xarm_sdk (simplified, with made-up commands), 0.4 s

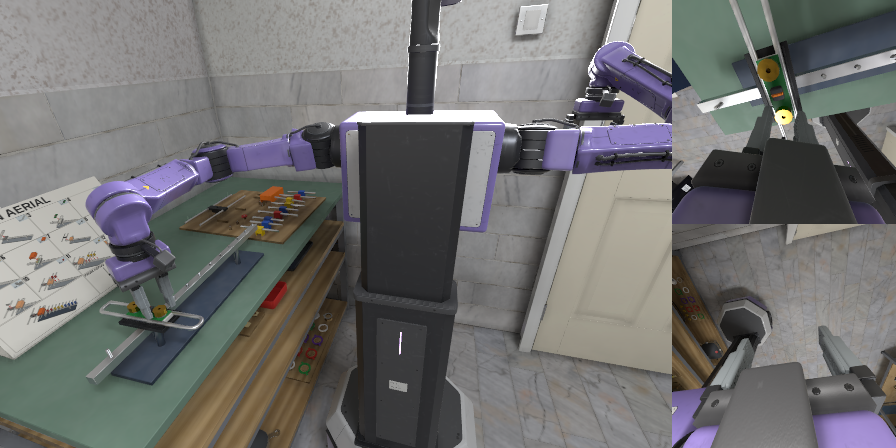R 322 -442 1067, 0 0 -100, 0 -100 0, 94. L -367 458 904, 0 0 -100, 91 -42 0, 33. Base. Camera -732 -41 1315, 85 28 -45, 28 -96 -5
right.set_servo_cartesian([321.7, -442.0, 1066.5, 179.9, -0.1, 0.1])
right.set_gripper_position(850)
left.set_servo_cartesian([-366.9, 458.4, 904.1, 180.0, 0.0, 64.9])
left.set_gripper_position(299)
base.move(0.0, 0.0, 0.0)

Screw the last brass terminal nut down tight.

right.set_servo_cartesian([321.9, -442.0, 1066.5, 180.0, -0.1, 0.1])
left.set_servo_cartesian([-366.3, 459.2, 904.2, 180.0, 0.0, 128.0])
